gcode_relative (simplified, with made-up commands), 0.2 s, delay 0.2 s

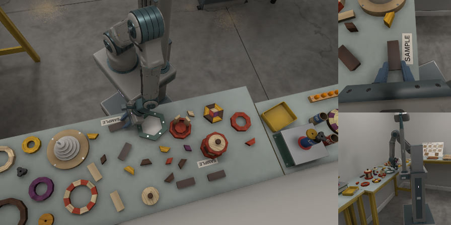R 251 269 25, 59 -19 -79, -31 -95 0, 31. Base. Camera 364 645 1097, -28 -24 -93, -77 63 6

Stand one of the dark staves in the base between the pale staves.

G91 G1 X-5.7 Y14.4 Z28.1 A-0.9 B5.4 C8.9 S17.9
